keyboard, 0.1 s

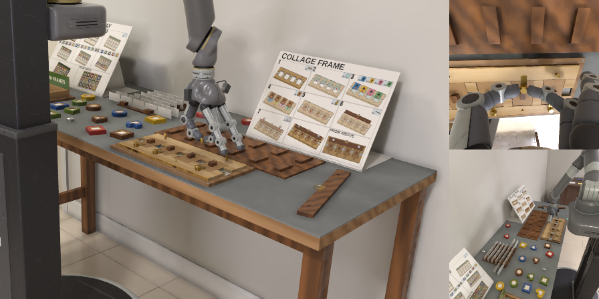R -29 482 1517, 4 100 -5, 70 -7 -71, 12, tips 0 -20 158, 30 113 167, 0 16 160, -30 111 167. Base. Camera 539, 2 32 95, 100 -6 0

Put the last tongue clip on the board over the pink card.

> a15 r1 s17 q1 x12 index 0 -1 1
